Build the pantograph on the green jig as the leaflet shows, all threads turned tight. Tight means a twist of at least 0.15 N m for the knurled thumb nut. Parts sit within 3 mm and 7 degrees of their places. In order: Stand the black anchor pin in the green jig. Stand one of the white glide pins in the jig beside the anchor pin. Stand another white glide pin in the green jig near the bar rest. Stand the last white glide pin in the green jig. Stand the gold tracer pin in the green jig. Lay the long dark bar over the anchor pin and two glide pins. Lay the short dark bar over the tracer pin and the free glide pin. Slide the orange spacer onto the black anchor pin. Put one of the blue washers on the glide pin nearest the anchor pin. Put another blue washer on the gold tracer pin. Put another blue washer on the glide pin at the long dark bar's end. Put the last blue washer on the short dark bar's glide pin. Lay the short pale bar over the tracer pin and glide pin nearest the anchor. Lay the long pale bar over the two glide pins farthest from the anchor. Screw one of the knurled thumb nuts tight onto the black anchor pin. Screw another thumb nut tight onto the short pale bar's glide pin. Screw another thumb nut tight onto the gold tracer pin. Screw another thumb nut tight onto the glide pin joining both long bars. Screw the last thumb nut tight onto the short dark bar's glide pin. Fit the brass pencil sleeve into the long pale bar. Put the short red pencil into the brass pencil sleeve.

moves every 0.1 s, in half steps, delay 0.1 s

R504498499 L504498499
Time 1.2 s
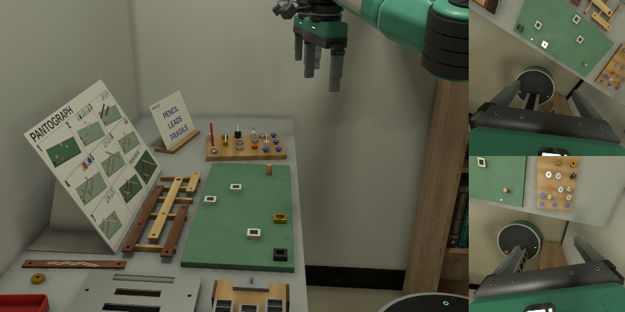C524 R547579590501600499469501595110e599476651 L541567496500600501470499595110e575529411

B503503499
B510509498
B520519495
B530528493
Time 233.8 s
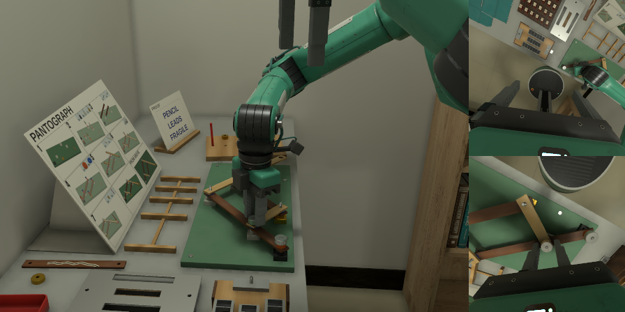C524 R507633465499600500568501427031e527576556 L520536415500600501477499597110e554519337

R502496499500402500500
R502498499500402500500
R502498499500402500500
R502498499500402500500
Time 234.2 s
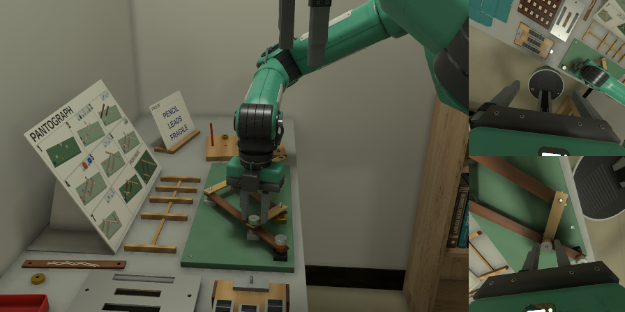C524 R507633465499600500598501481031e525571557 L520536415500600501477499597110e554519337

R502498499499400498500
R503498501500402500500
R502498499500402500500
R502498499500400500500
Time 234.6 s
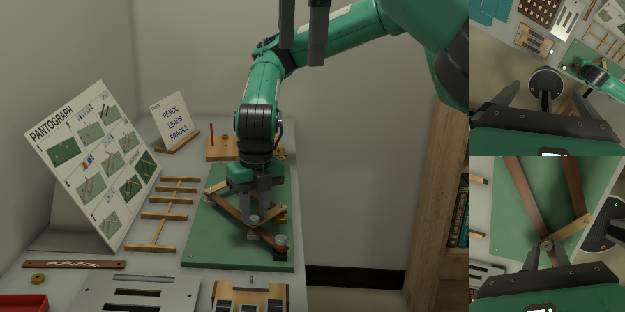C524 R507633465499600500587501549031e522566557 L520536415500600501477499597110e554519337

R502498499500400500500
R502496499500402500500
R502496499502402499500
R502498499502416499500
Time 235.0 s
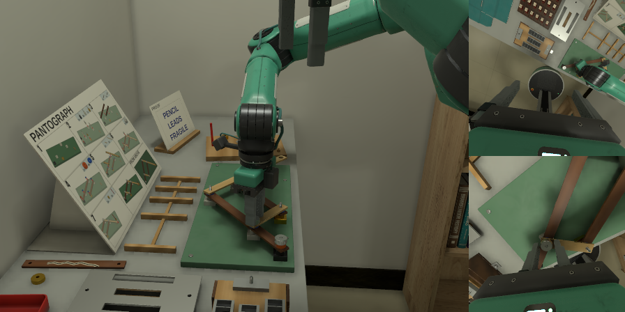C524 R507632465500600500525501597031e518559556 L520536415500600501477499597110e554519337

R502498499500452500500
hold
hold
hold
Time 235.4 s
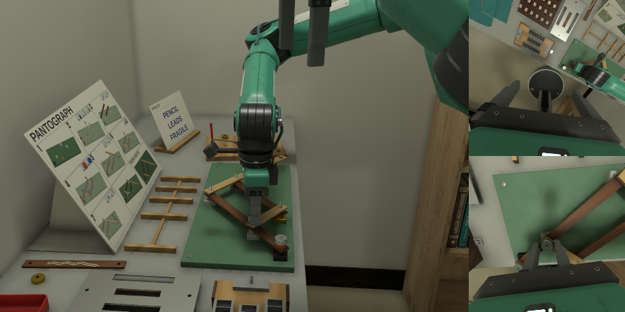C524 R507632465500600500494500600031e518558556 L520536415500600501477499597110e554519337

R502498499500516500485
R502498499500552500500
R503500501500582500500
R503500501500596500500
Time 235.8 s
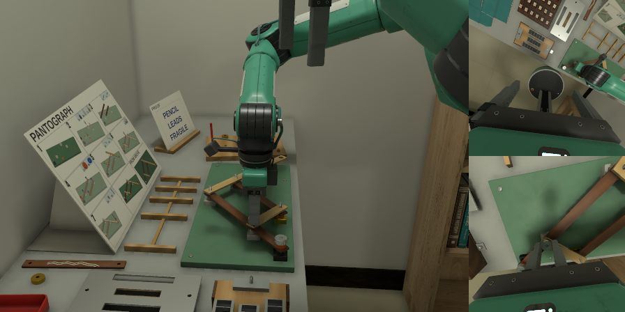C524 R507632465500600500519500598023e519560556 L520536415500600501477499597110e554519337

R503500501500600500500
R503500501500598500492
R503500501500598500500
R503500501500600500500
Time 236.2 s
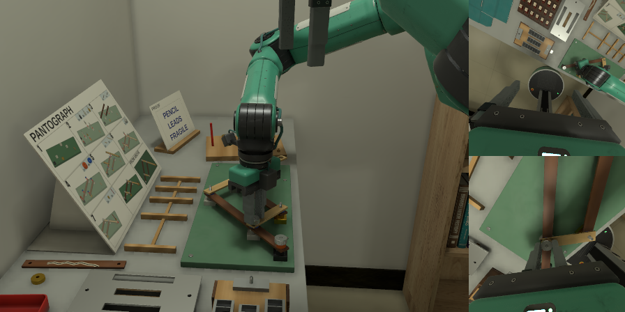C524 R507632464500600500572501569023e521564557 L520536415500600501477499597110e554519337

R503500501500600500500
R503500501500598500500
R503500501500598500500
R503500501500600500500
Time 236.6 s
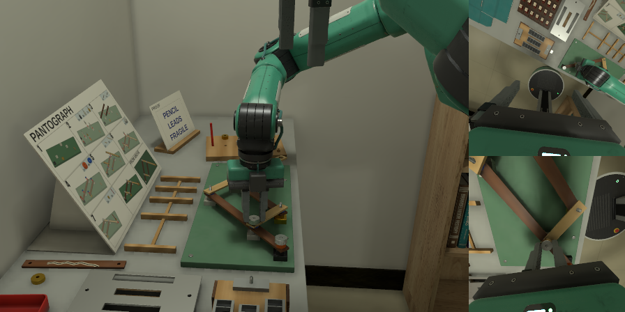C524 R507632464499600499600501496023e525571557 L520536415500600501477499597110e554519337

R504500501500600500500
R505500503500598500500
R505500503500598500500
R504502501501600497500
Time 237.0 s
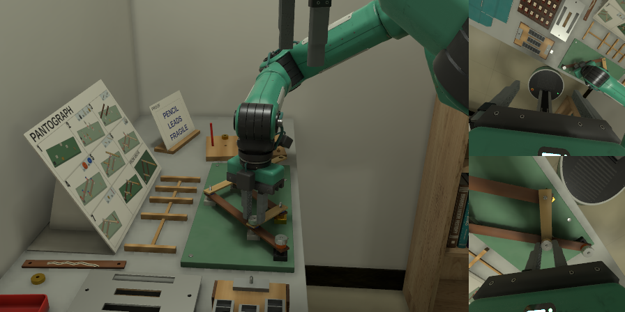C524 R507632465499600499573500431023e529577557 L520536415500600501477499597110e554519337

R504502501500600500500
R503500501500598500500
R503502501500598500500
R503502501500600500500
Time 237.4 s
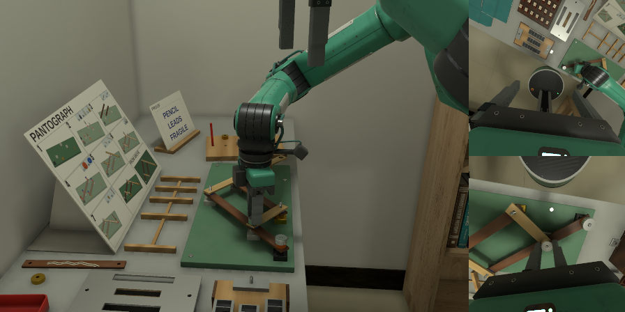C524 R507632465499600499519500402022e532582556 L520536415500600501477499597110e554519337

R503502501500598500500
R503502501500598500500
R503498501500496500500
hold
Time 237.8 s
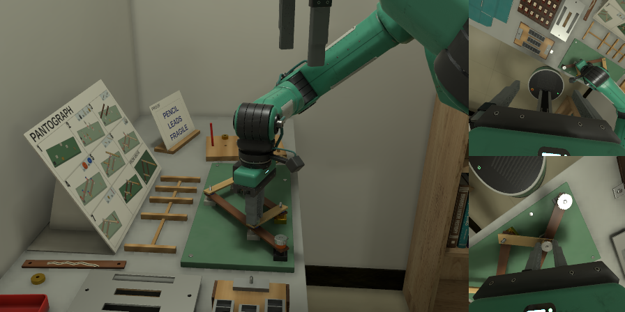C524 R507632464499600499448499415023e536589554 L520536415500600501477499597110e554519337

R501498502
hold
hold
R503498501500498500490
R503498501500526500500
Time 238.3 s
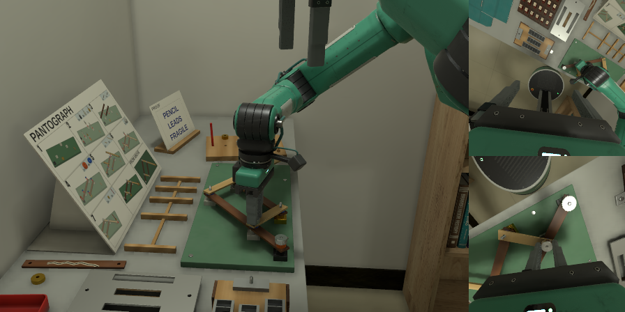C524 R507632464499600499467499406022e536587554 L520536415500600501477499597110e554519337

R503498501500562500500
R501498502500560500500
R501498502500532500500
hold
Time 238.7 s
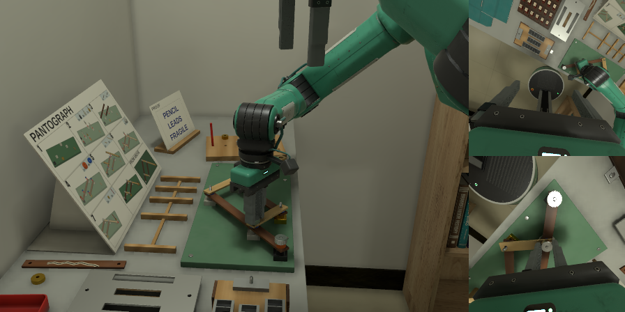C524 R507632464499600499439499421023e538590553 L520536415500600501477499597110e554519337

hold
R503498501501502502512
hold
R503498501500500500500
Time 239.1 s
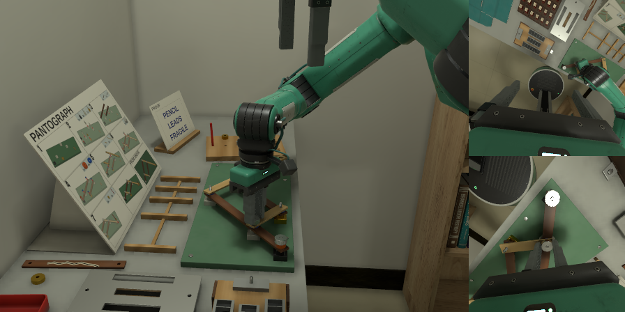C524 R507632464499600499437499422033e538591553 L520536415500600501477499597110e554519337

hold
hold
hold
R501494502
R500478513500496500500
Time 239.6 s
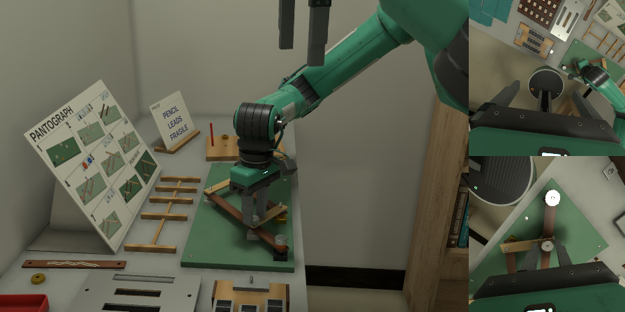C524 R507632465499600499437499422034e538591553 L520536415500600501477499597110e554519337

R500466532500490500500
R497470566500480500500
R495480597500474500500
R494488612500468500500
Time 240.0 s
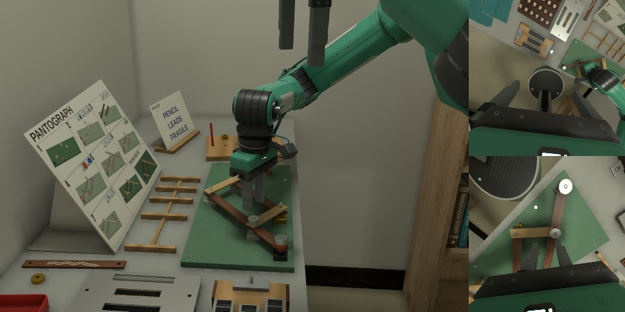C524 R506627477499600499448499415034e540585565 L520536415500600501477499597110e554519337

R494492614500466500500
R494496614502466499500
R494496614503468501500
R494494614501468502500
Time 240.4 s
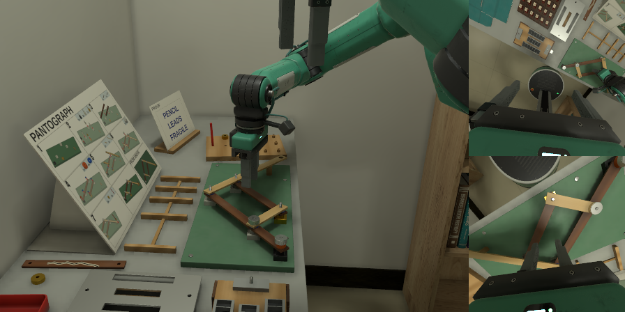C524 R504626498499600499467499406034e545576580 L520536415500600501477499597110e554519337

R494494614500468500500
R495494616502466499500
R495496616502466499500
R494496614500468500500
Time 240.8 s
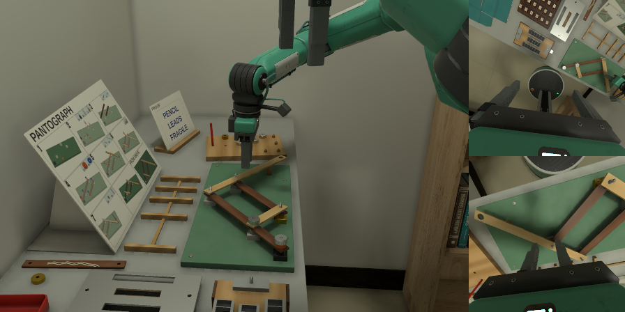C524 R503626522499600500491499400034e555562597 L520536415500600501477499597110e554519337

R494494612501468502500
R494494612503466501500
R494494614502466499500
R494494614502466499500
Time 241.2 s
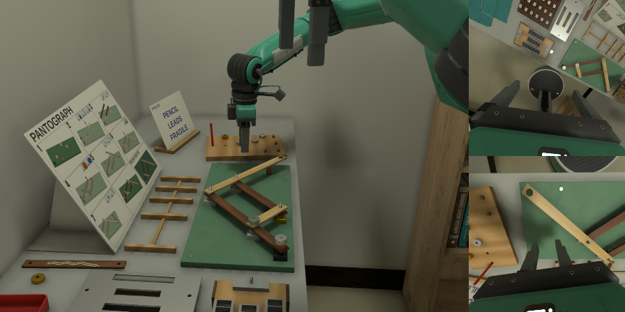C524 R501625549499600499518500402034e567543610 L520536415500600501477499597110e554519337

R494494614501466502500
R494494614501466502500
R494494614502468499500
R496496613502468499500
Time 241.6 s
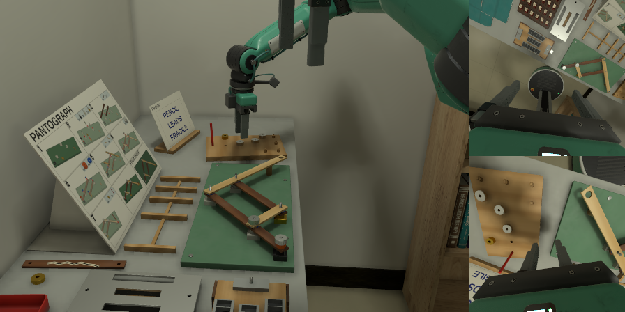C524 R499625573499600500540500408034e574530614 L520536415500600501477499597110e554519337

R494500608502468499500
R496506594502472499500
R497514573500478500500
R500522544501486502500
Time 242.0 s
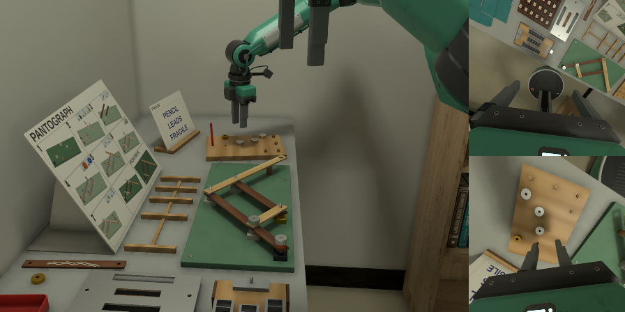C524 R497627593500600499558500418034e576525615 L520536415500600501477499597110e554519337

R502524518
R503514501502498499500
R501504497
hold
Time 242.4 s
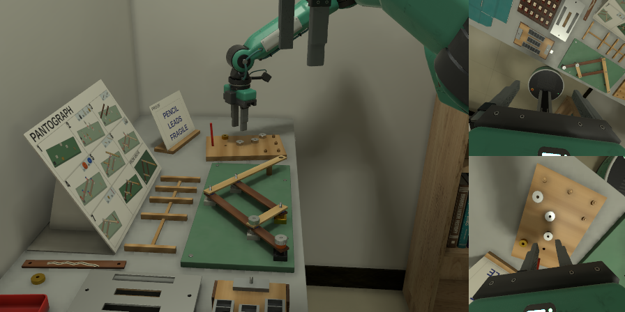C524 R497631595499600500560500420034e576527615 L520536415500600501477499597110e554519337

R502498499
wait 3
R503510497
R507528496
R507540496
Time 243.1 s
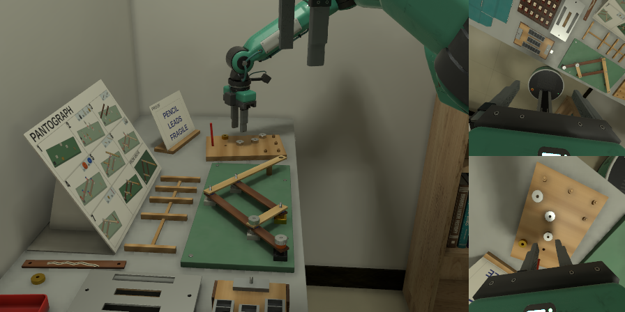C524 R497633595499600500560500420034e576528615 L520536415500600501477499597110e554519337

R504540499
R502534499
R502526499
R504516499
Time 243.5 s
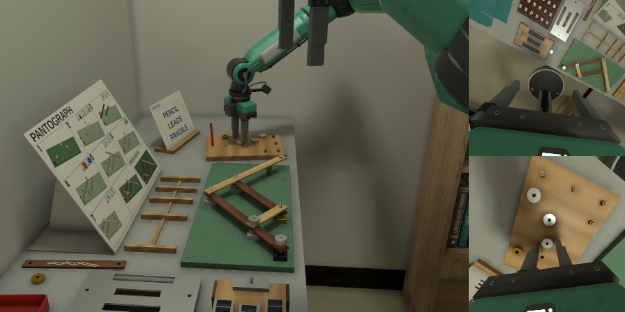C524 R497642595499600500560500420034e574534614 L520536415500600501477499597110e554519337

hold
R501500497
hold
hold
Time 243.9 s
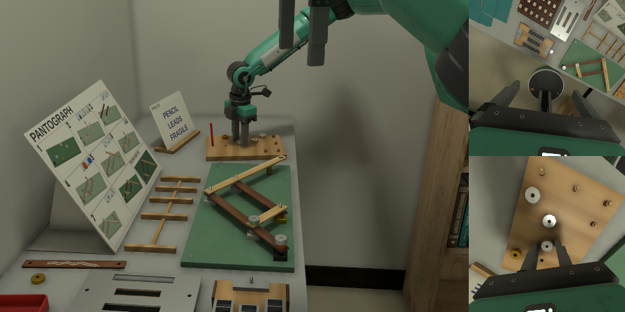C524 R497643595499600500560500420034e574535613 L520536415500600501477499597110e554519337

R502496499
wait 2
R502498499501502502465
hold
R504496499500500500500
